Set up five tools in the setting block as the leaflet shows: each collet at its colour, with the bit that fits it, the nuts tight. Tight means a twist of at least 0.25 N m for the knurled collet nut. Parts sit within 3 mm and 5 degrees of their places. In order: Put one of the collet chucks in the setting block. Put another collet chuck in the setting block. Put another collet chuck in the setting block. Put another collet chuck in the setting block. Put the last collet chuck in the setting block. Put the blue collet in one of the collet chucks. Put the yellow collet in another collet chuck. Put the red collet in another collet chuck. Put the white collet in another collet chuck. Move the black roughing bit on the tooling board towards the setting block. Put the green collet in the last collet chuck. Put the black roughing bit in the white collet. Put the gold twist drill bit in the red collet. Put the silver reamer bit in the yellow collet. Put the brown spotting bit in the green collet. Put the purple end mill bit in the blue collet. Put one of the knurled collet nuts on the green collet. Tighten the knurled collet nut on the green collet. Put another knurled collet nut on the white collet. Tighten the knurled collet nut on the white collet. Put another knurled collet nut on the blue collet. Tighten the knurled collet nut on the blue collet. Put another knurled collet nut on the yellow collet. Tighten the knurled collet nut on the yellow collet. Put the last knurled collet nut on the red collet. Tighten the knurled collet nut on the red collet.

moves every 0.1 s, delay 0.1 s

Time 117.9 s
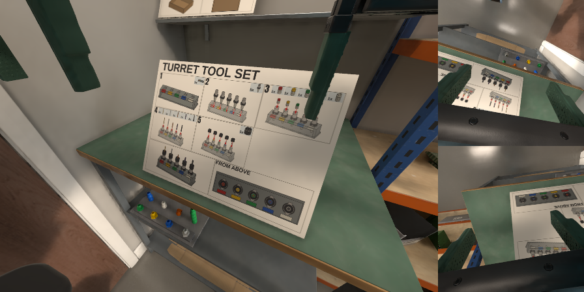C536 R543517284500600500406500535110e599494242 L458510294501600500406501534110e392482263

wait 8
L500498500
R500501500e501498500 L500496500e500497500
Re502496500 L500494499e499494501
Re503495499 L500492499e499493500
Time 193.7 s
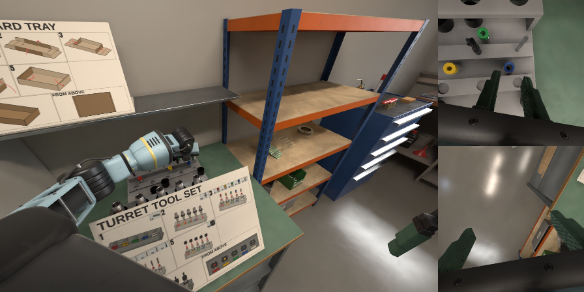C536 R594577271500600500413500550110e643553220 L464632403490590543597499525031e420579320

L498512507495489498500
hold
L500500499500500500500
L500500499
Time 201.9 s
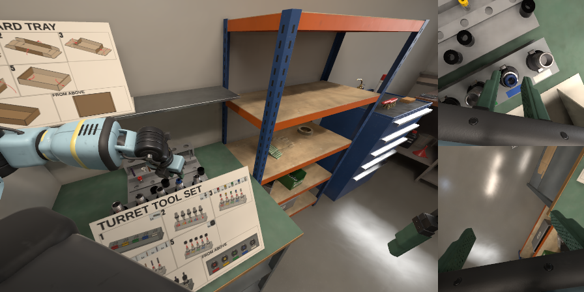C536 R594577271499600500413500550110e643553220 L463609354510593536597499477031e386545308

L483506532501485500500
L478519540500481501500
L475528545500479501500
L474532546500477500500
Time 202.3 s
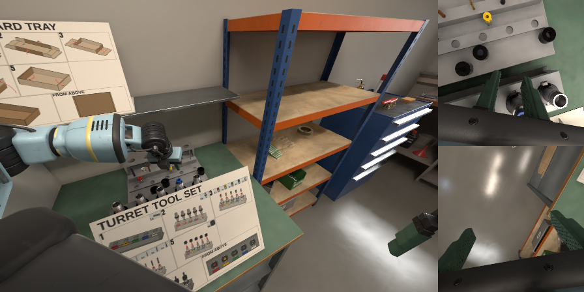C536 R594577271500600500413500550110e643553220 L455614369500593537600500501031e389547310

L474533546500477500500e521509515
L475533544500479500500e524510516
L477532540500481500500
L482530531500486501500
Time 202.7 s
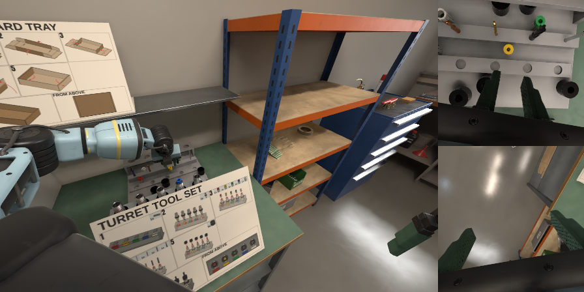C536 R594577271500600500413500550110e643553220 L444628388488593535594500533031e398551316

L488524522501491500500
L494514511
hold
L500500500
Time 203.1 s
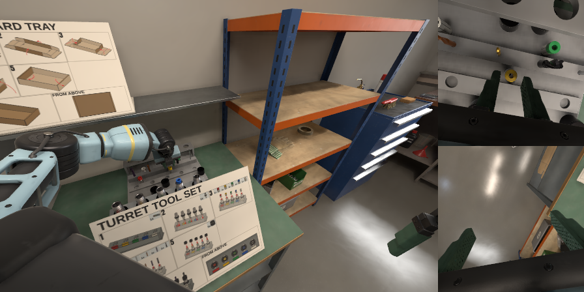C536 R594577271500600500413500550110e643553220 L439636396484593533590500544031e405557320

hold
L500502501
L498510504
L497517507
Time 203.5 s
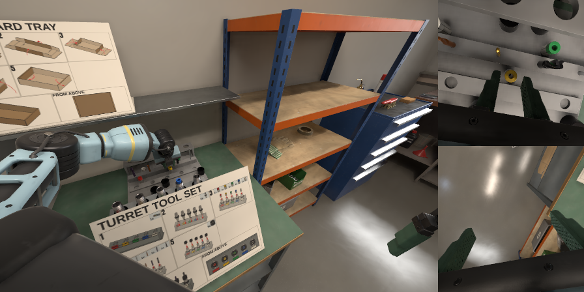C536 R594577271500600500413500550110e643553220 L439637397484593534590500544031e405557320

L498514506
L500507503500500500469
hold
hold
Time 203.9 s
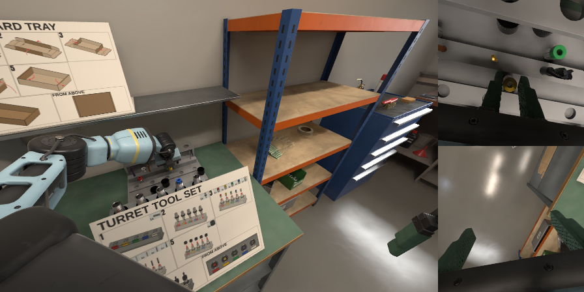C536 R594577271500600500413500550110e643553220 L439642398484593534590500544018e408560321

L500500500
L500498500
L500490500
L500480500
L500477498
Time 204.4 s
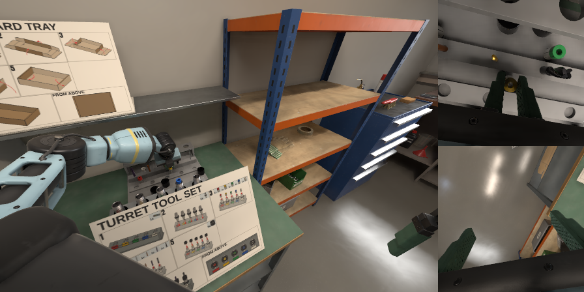C536 R594577271499600500413500550110e643553220 L439639398484593534590500544018e407558320

L500479494501499501500
L500482485502496501500
L500484474502494501500
L499482463502491501500e479487489
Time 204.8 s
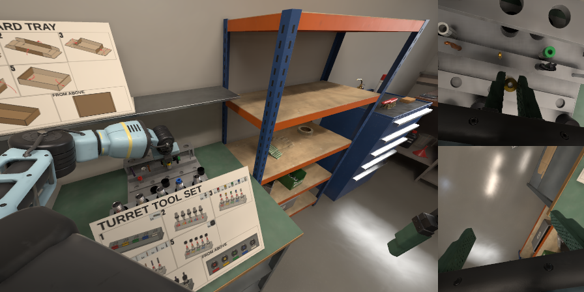C536 R594577271499600500413500550110e643553220 L439631395482592535589500546018e403555319

L498477454501488501500e478485487
L497474449499486500500
L496473447499485500500
L495473446498485500500
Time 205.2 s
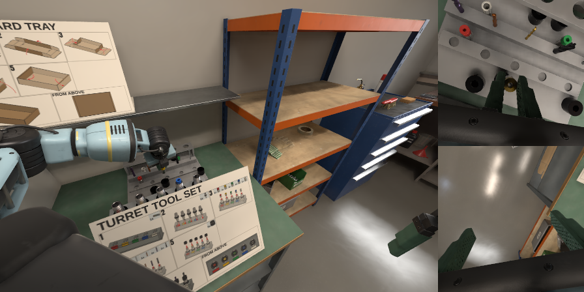C536 R594577271499600500413500550110e643553220 L438621376476591533580499560018e393549313

L496473446498485500500
L496474446498485500500
L496476448498485499500
L497481455498487499500e488493488
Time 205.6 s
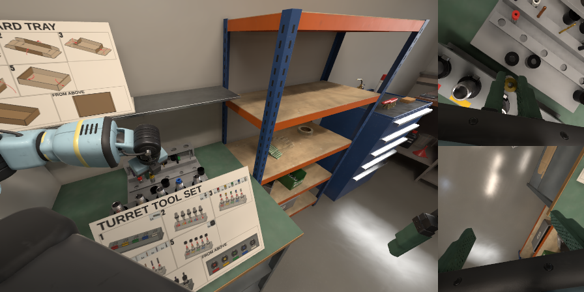C536 R594577271499600500413500550110e643553220 L436610353470592526565499576018e384547305

L497486464499490499500
L498496474499493500500
L499505482498495500500
L499505491
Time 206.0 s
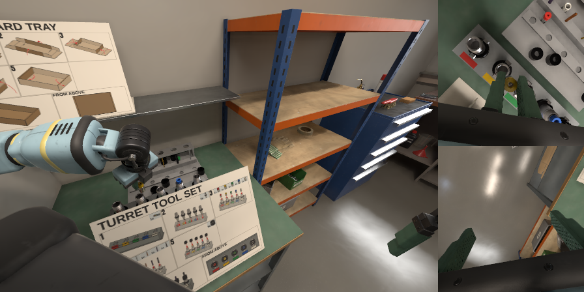C536 R594577271499600500413500550110e643553220 L435604337468592521552499585018e380545301

hold
hold
hold
L492503505501500500500
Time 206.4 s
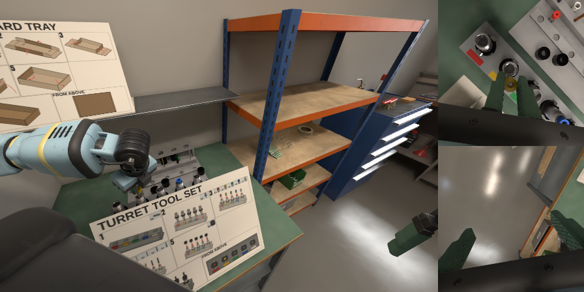C536 R594577271500600500413500550110e643553220 L435605334468593519550500586018e380546301

L485505509
L489509506
L497511502
L500510501
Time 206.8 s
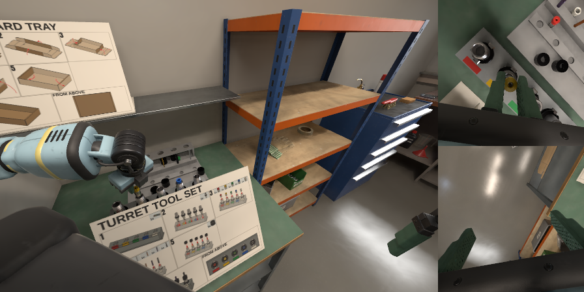C536 R594577271500600500413500550110e643553220 L431608337468593519550499586018e378547298

L500507500
L500505500
L501504500
L501502500
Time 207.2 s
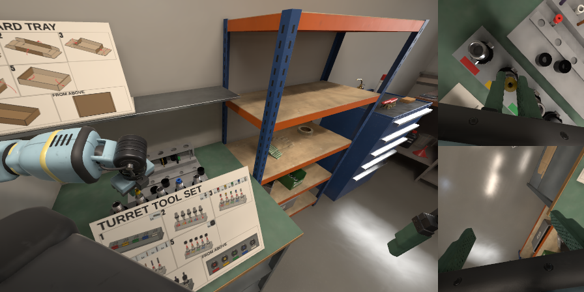C536 R594577271500600500413500550110e643553220 L431611337467592519550500586018e378548298

hold
hold
L500507500
L500513500
L501510500
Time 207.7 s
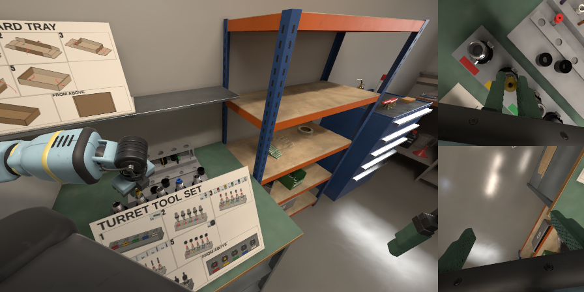C536 R594577271500600500413500550110e643553220 L431613337467592519550500586018e378549298

L501503500
hold
hold
L500500500500500499513
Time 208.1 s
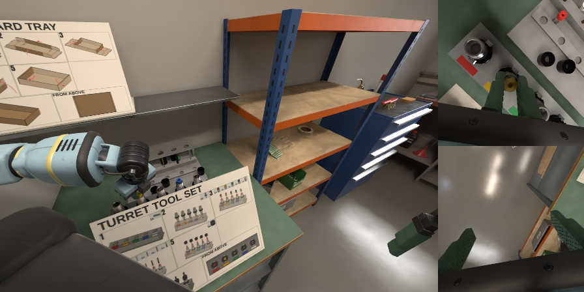C536 R594577271500600500413500550110e643553220 L431615337467592520550499586018e378549299

hold
hold
hold
L500495500
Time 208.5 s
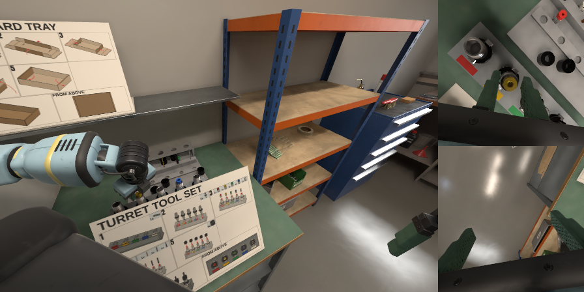C536 R594577271499600500413500550110e643553220 L431615337468593520550499586031e378549298

L500485500
L498481503500501501500
L494484509501503501500
L488494518501505502500
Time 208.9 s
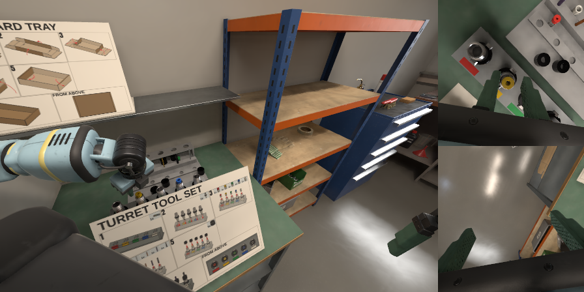C536 R594577271500600500413500550110e643553220 L430609338468592520551499586031e377548298

L483505527502507503500
L480515536502510503500
L477523543502513503500
L475527547503514504500e502501503
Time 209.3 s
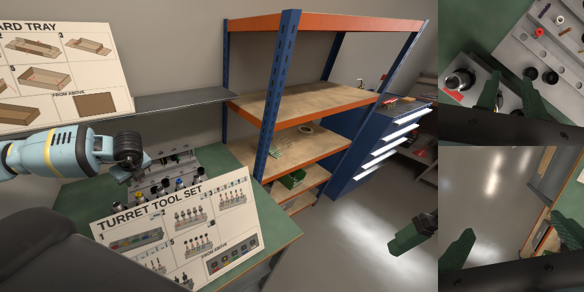C536 R594577271499600500413500550110e643553220 L421614354467590527564500577031e376549296

L474529548503514503500e504502505
L475528548503515502500
L475529544503514502500
L480529536503512502500
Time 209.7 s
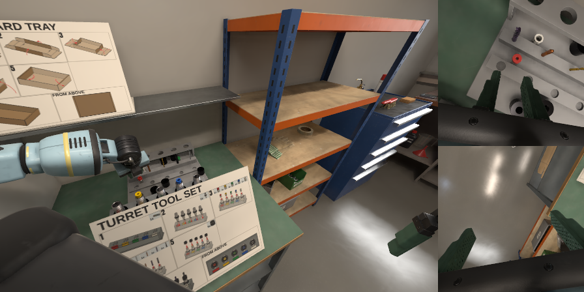C536 R594577271500600500413500550110e643553220 L411625372470588536577501564031e378550298

L487527525503508501500
L493520514502505500500
hold
L500502500
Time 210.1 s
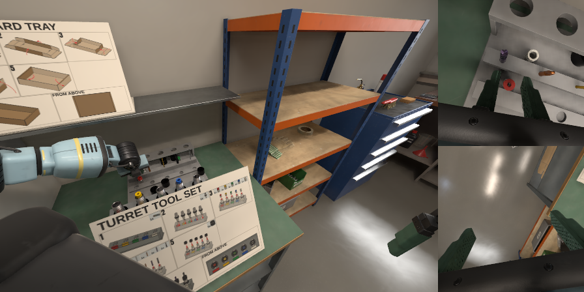C536 R594577271500600500413500550110e643553220 L406635381473587541584500555031e380554301

hold
hold
L501503500500507500500
L502506499500513500500
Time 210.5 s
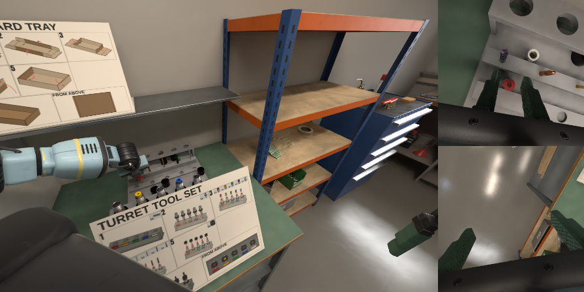C536 R594577271500600500413500550110e643553220 L406636381473587542584500554031e380554301

L501512499500510500500
L501516500
L501513500
L501506500501500500469
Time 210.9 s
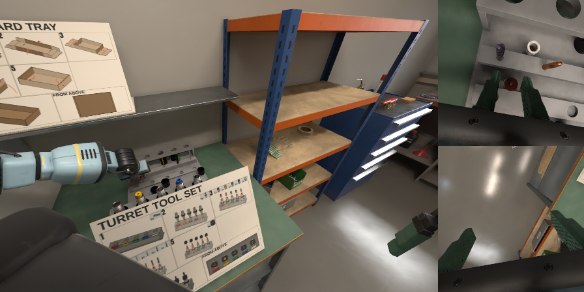C536 R594577271499600500413500550110e643553220 L407641380478587545590500543031e380555301

hold
hold
hold
L500499500
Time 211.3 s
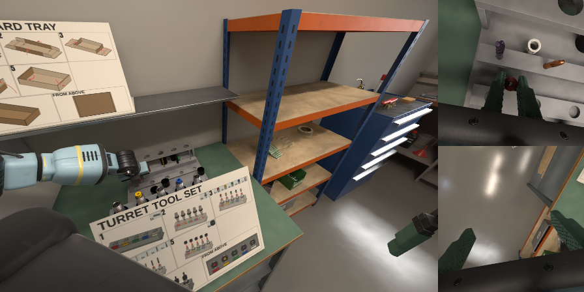C536 R594577271500600500413500550110e643553220 L407642380478586545590500543018e380556301

L501493500499500500500
L503486499499502500500
L509483497497506499500
L516484493495511498500
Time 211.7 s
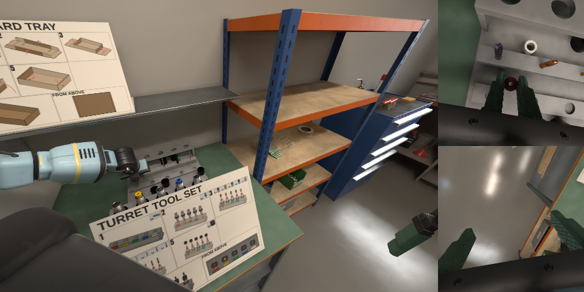C536 R594577271500600500413500550110e643553220 L407638380480587545591500541018e379555300

L524485488492520497500e495491495
L531485483489529497500
L534485479488537499500
L532484477489541500500
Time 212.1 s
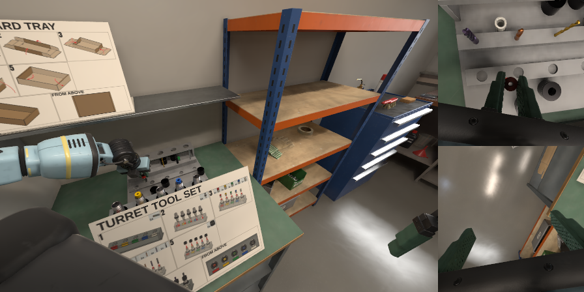C536 R594577271499600500413500550110e643553220 L419631374497593536600500508018e377551297

L528485477490543501500
L524485477492543503500
L519485478494543503500
L515485479495544503500e501494501
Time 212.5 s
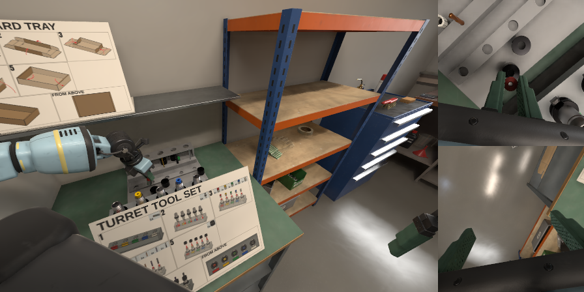C536 R594577271500600500413500550110e643553220 L430624364512597520584501446018e376550296

L511485481497544503500
L508484482498544503500
L505485482499544502500
L503484484500544502500
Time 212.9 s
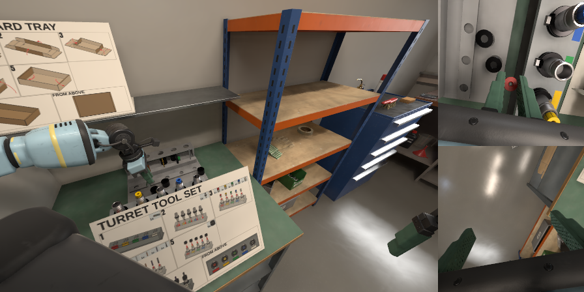C536 R594577271499600500413500550110e643553220 L435618356516599506533500406018e376548296

L501483486500544501500
L499483487500544500500
L497484487500544500500
L496484487499544500500e500494500
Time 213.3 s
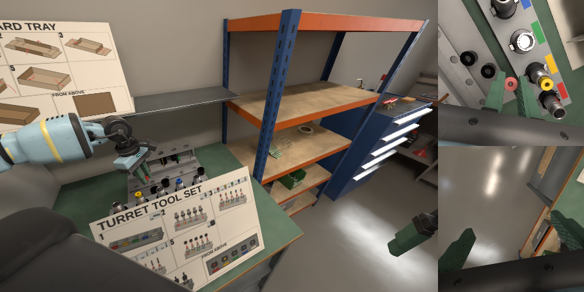C536 R594577271499600500413500550110e643553220 L435611349516599495468501405018e375547295

L494485487499544499500e501494501
L492486488498544498500
L490489486496543498500
L490490486496543498500
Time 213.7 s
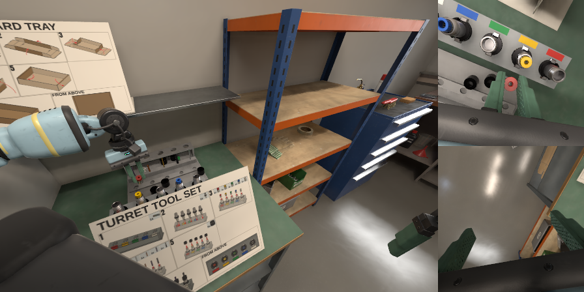C536 R594577271499600500413500550110e643553220 L432604344511598484416500446018e375546295

L488493484494544499500
L486496483492543500500
L483497485488542501500e506496508
L481499488485540502500
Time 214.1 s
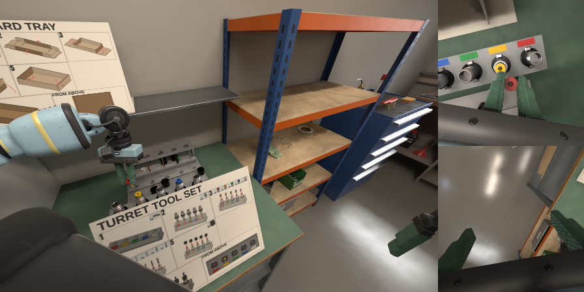C536 R594577271500600500413500550110e643553220 L426601337497596471400499508018e375546295

L482505492485532504500
L484511496487523506500
L491508499492513504500
hold
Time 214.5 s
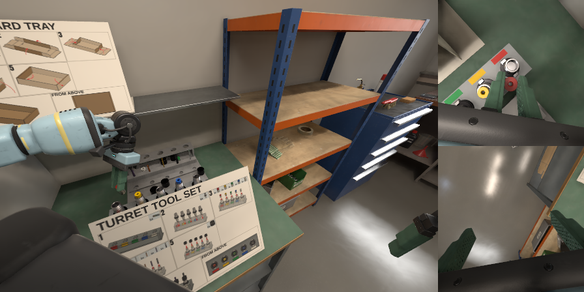C536 R594577271500600500413500550110e643553220 L419604333476587457413500549018e380545300

hold
L496501493
L492503487
L491503484
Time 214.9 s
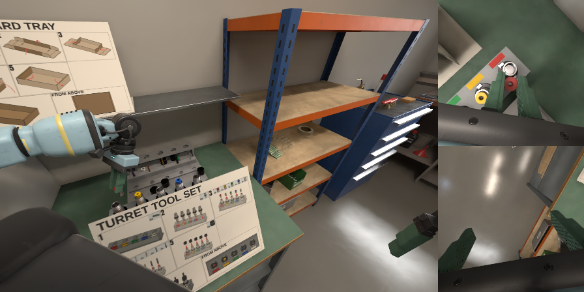C536 R594577271499600500413500550110e643553220 L418604331475586457414500550018e379545300

L492503484
L495507490
L498511497
L500510500
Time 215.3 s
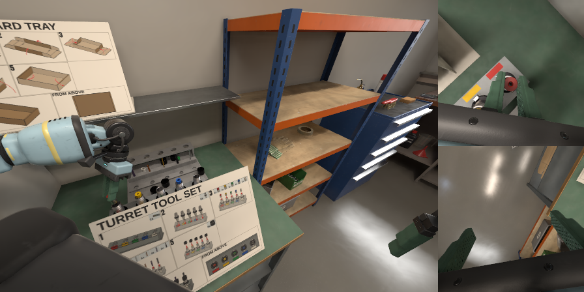C536 R594577271499600500413500550110e643553220 L415607326475587457413500550018e375547295

L500509501
L500510500
L500511500
L500511500
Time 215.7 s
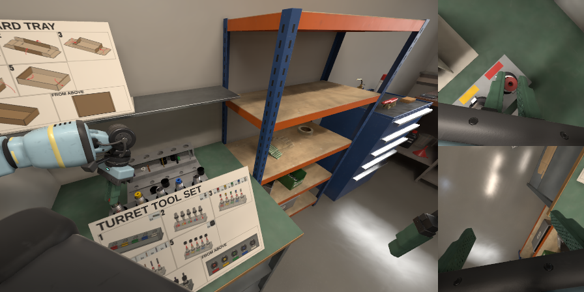C536 R594577271500600500413500550110e643553220 L415612326475586456413500550018e376548296

L500510500
L500506500
hold
hold
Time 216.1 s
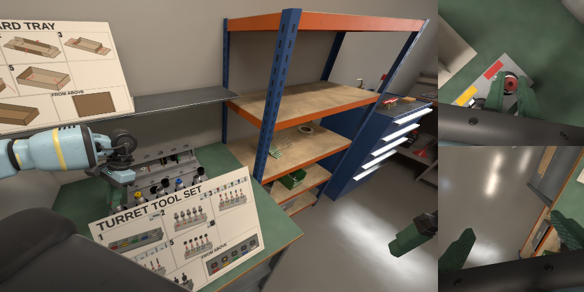C536 R594577271500600500413500550110e643553220 L415615326475586456413500550018e376549296

L500500500500500500513
hold
hold
hold
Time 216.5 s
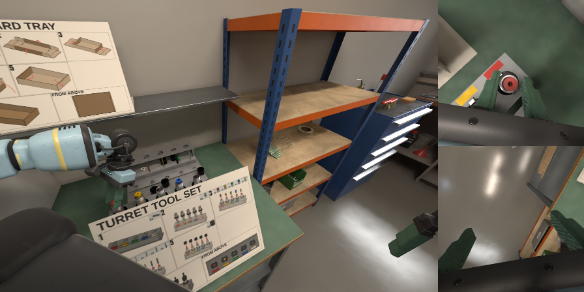C536 R594577271500600500413500550110e643553220 L415615326475586456413500550031e376549296

L500496500
L500488500
L501484501500499500500
L503486502501498500500
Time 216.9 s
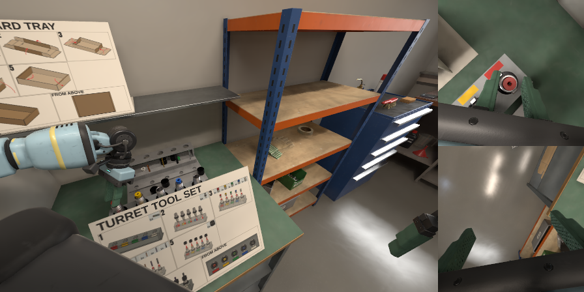C536 R594577271500600500413500550110e643553220 L415612326475587456413500550031e376548296

L507489505503493498493
L513491510506487497500
L518494516510480497500e500494500
L522498522514472496500
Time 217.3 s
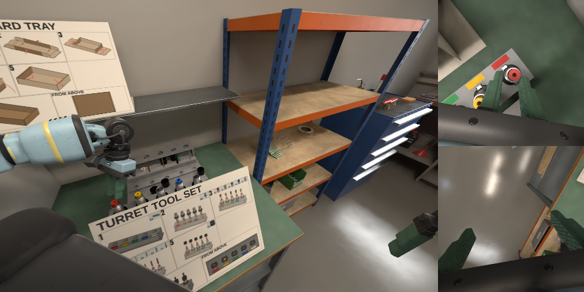C536 R594577271500600500413500550110e643553220 L419607330484590460407500537024e376547295

L522502526515466497500
L519506527515463499500
L514510526514461501500
L511512524512460502500
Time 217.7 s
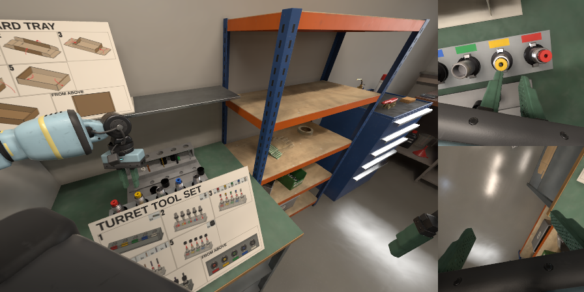C536 R594577271500600500413500550110e643553220 L428609341502597478401499486024e376546295

L509514521509460503500
L507517518506459504500
L506518515504459503500e505499506
L506519512502459502500
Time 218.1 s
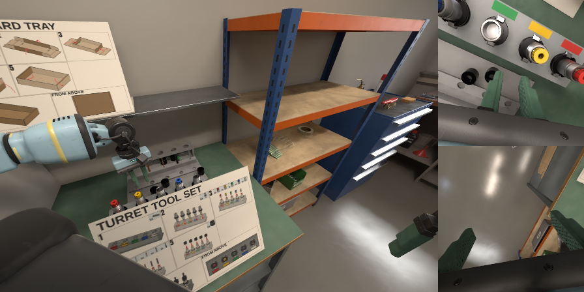C536 R594577271500600500413500550110e643553220 L431615349506600492428499431024e376547297

L504517511501459500500
L503518511500458499500
L502515513500458497500
L500514514500459496500
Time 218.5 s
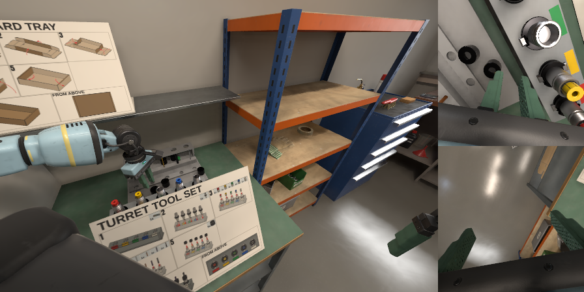C536 R594577271499600500413500550110e643553220 L433623355509600498482500402024e379548300

L498512516501459495500
L497509518502459494500e499501499
L495507520503459493500e498500498
L493506522505459492500e496501495
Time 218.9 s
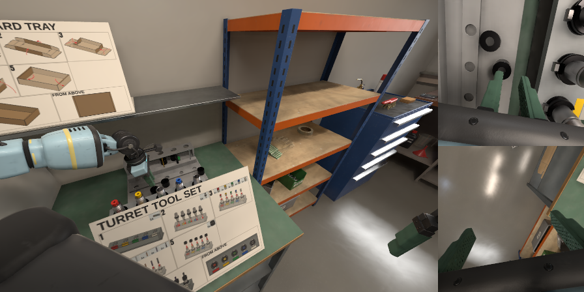C536 R594577271499600500413500550110e643553220 L432628362515598508543500410024e379550300

L491505524507460492500
L488503525508461492500
L486503526510461493500
L484501527513462495500
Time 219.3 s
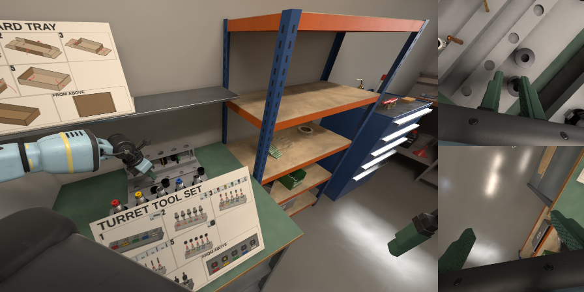C536 R594577271500600500413500550110e643553220 L428630373516595528587500450024e378551298

L480499526515463496500
L473498525517465497500
L469498522519471499500
L468499516518479501500
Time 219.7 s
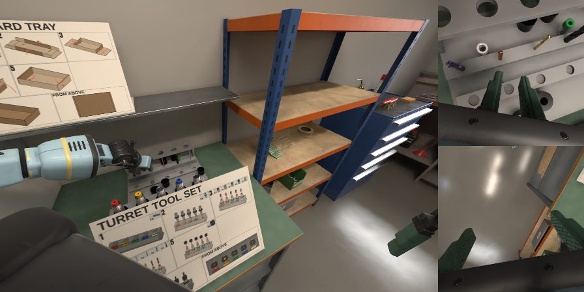C536 R594577271499600500413500550110e643553220 L416630385497582557600500506024e376553296

L472501511514487501500
L480505508509494501500
L488507505505498501500
L495505502
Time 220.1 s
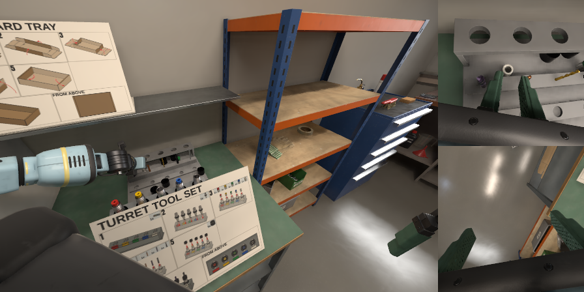C536 R594577271500600500413500550110e643553220 L407632389488573568598500518024e375555295

hold
hold
L499502507501503501500
L498504513501505500500
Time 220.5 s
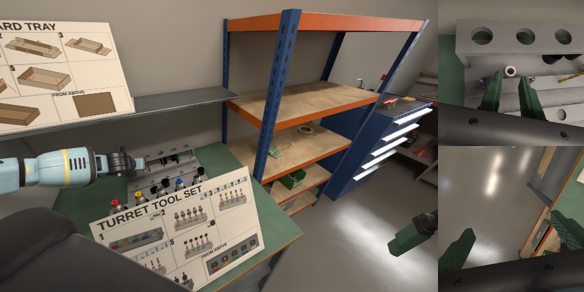C536 R594577271500600500413500550110e643553220 L407632389488572568599500517024e375555295

L498506512500505500500
L499506508500504500500
L499507505500503500500
L499509505
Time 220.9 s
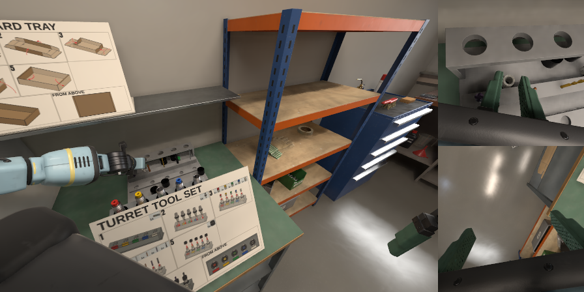C536 R594577271500600500413500550110e643553220 L406635394493572569599500510024e377556297

L500513506
L500515506
L499511504
L500505502500500500476
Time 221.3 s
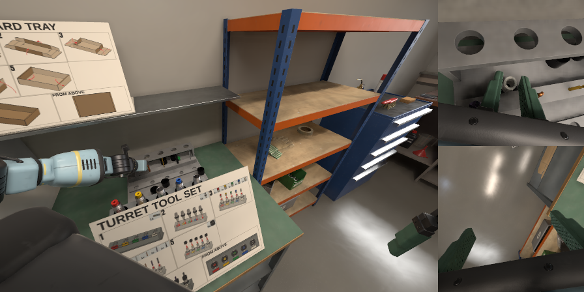C536 R594577271500600500413500550110e643553220 L405640396493572569600500510024e380558300

hold
hold
hold
L500499500
L500490500
